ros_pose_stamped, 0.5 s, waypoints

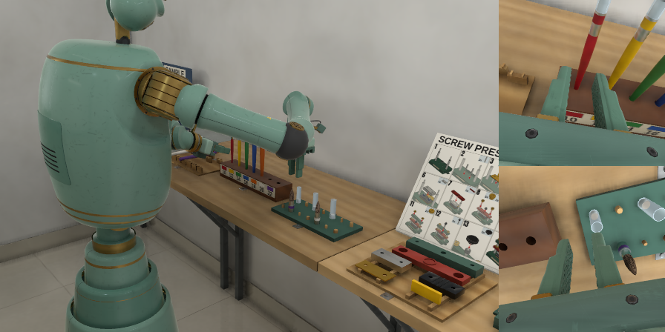R 514 -220 108, 0 0 -100, 1 -100 0, 22. L 471 105 107, 93 0 -37, 0 -100 0, 24. Base. Camera -523 -1304 647, 58 74 -33, 79 -62 1
right_pose: {position: {x: 0.5139, y: -0.2197, z: 0.1080}, orientation: {x: 1.000, y: 0.005, z: 0.000, w: 0.001}}
right_gripper: {position: 0.0219}
left_pose: {position: {x: 0.4715, y: 0.1053, z: 0.1066}, orientation: {x: -0.826, y: -0.002, z: -0.563, w: 0.001}}
left_gripper: {position: 0.0239}
base: {forward: 0.0000, left: 0.0000, turn_left: 0.000}

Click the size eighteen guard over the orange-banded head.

right_pose: {position: {x: 0.5147, y: -0.2391, z: 0.0788}, orientation: {x: 1.000, y: 0.004, z: 0.003, w: 0.002}}
left_pose: {position: {x: 0.4715, y: 0.1055, z: 0.1065}, orientation: {x: -0.826, y: -0.003, z: -0.564, w: 0.001}}
